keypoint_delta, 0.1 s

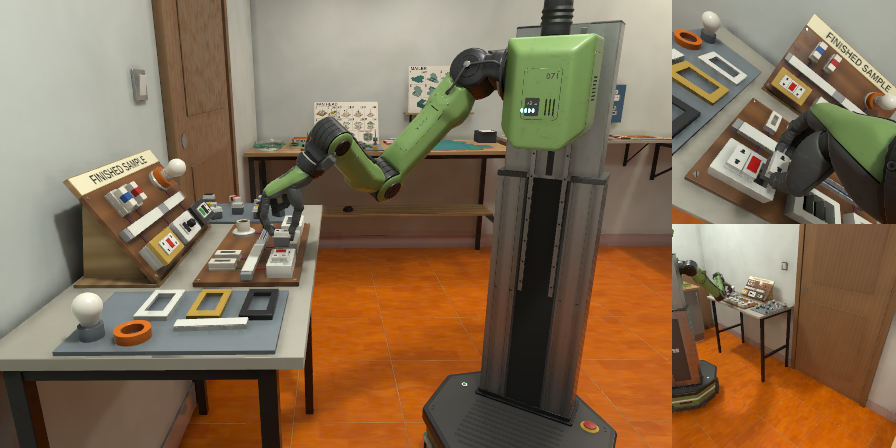R -120 304 1000, -3 100 2, -100 -3 2, 26, tips 15 26 124, 24 67 125, 6 68 125, -10 43 55. Base. Camera 1200, 0 28 96, 100 1 0

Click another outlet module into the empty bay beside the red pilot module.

R500503500485500501515501500t503525492i498487496m499489496r500499501 B500500500
